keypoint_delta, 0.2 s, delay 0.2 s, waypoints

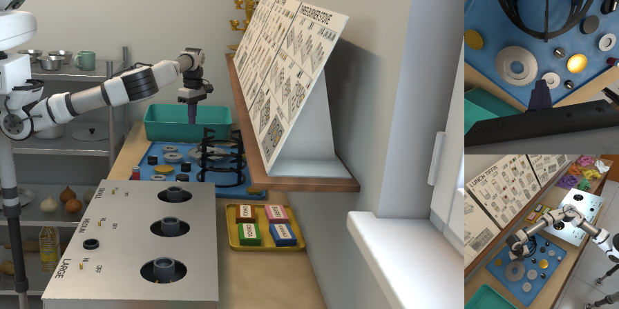R -119 497 1764, 0 100 1, -53 1 -84, 0. Base. Camera 667, 2 33 94, 100 -5 0

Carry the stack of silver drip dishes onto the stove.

R532487530522501534478501464 B499500500
